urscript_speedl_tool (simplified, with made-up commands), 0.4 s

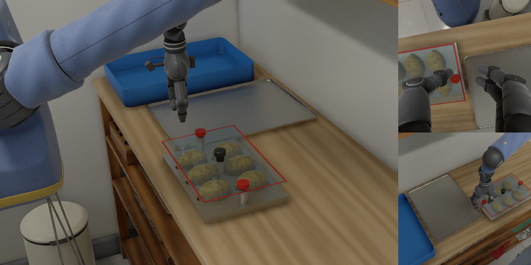R -102 815 1675, 0 100 0, -13 0 99, 51, tips 0 -37 177, 15 37 177, -15 36 178. Base. Camera 958, -3 47 88, 100 6 0

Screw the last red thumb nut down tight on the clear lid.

speedl(in_tool([0.170, 0.103, -0.030, 0.00, -0.01, 0.00]), a=5)
rq_move(170)
set_thumb([0.000, 0.000, 0.000])
set_index([0.000, 0.000, 0.000])
set_middle([0.000, 0.000, 0.000])
set_base([0.000, 0.000, 0.000])
